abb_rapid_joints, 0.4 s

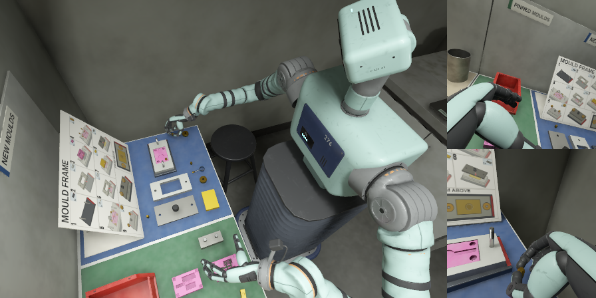R joints -4 40 4 110 41 -59 86, 461 -400 834, 42 42 -81, 71 -71 0, 1, tips 15 28 91, 16 45 92, 6 37 57. L joints 13 54 -9 136 64 -61 113, 438 164 1029, 21 -87 -44, -94 -30 15, 81, tips 13 10 103, 18 -89 104, 3 -89 105. Torso joints 266. Base. Camera 512 307 1682, -23 -54 -81, -94 34 4
T_ROB_R: MoveAbsJ [-4.0,40.1,4.0,109.7,41.0,-58.6,86.4], vmax, fine, tool0;
T_ROB_R: g_MoveTo 0.7;
T_ROB_R: Set_thumb [14.8,27.6,90.5];
T_ROB_R: Set_index [16.2,45.2,92.2];
T_ROB_R: Set_middle [5.5,36.5,57.5];
T_ROB_L: MoveAbsJ [13.3,53.8,-9.1,135.6,64.1,-61.4,112.8], vmax, fine, tool0;
T_ROB_L: g_MoveTo 80.6;
T_ROB_L: Set_thumb [12.7,10.3,103.3];
T_ROB_L: Set_index [17.8,-89.0,104.3];
T_ROB_L: Set_middle [3.4,-89.5,105.3];
Set_torso [265.8];
Set_base [0.0,0.0,0.0];

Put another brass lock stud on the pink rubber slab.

T_ROB_R: MoveAbsJ [8.1,34.4,-2.0,111.3,35.7,-72.6,95.9], vmax, fine, tool0;
T_ROB_R: g_MoveTo 0.0;
T_ROB_R: Set_thumb [15.5,30.7,89.6];
T_ROB_R: Set_index [16.6,42.1,90.7];
T_ROB_R: Set_middle [5.5,36.5,57.0];
Set_base [0.1,0.0,0.0];
